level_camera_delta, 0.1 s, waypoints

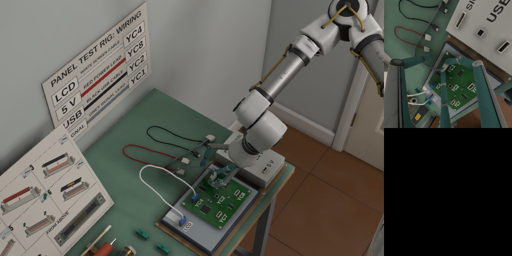R 75 1390 946, -42 90 12, 72 42 -56, 45, tips 0 -51 199, 10 -8 194, -23 -3 201. Base. Camera 1437, 0 78 63, 100 0 0

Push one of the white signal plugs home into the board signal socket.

R498504500500501500484t500500500i486514504m524507497 B500499500
